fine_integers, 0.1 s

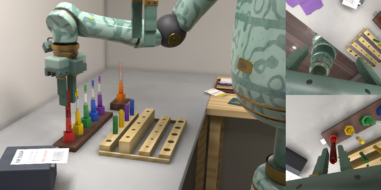R 491 -312 935, 0 -1 -100, -68 -73 0, 22. L 346 -42 1139, 0 0 -100, 0 -100 0, 110. Base. Camera 506 709 1238, -20 -94 -28, -98 21 2
49107,-31190,93510,29154,-11531,97,2213,34608,-4218,113882,-31409,-10,16,11000,0,0,0

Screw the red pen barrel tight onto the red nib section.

49074,-31136,93551,29106,-11645,85,1013,34592,-4218,113886,-31410,-10,10,11000,-8,0,-1
